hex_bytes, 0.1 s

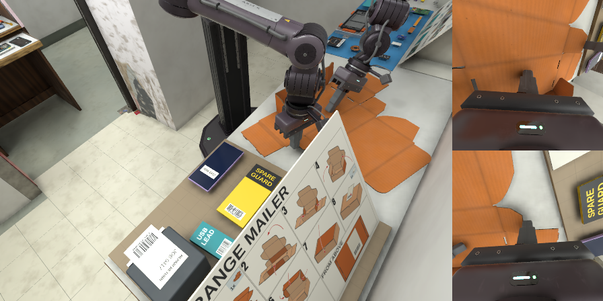R 121 589 497, -1 100 -1, -86 -1 -51, 0. L 256 611 649, -50 81 -30, -70 -58 -41, 0. Base. Camera 627, -9 77 64, 99 11 0

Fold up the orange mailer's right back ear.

7F2796799800800800FFF800800800800800800FFF800800800
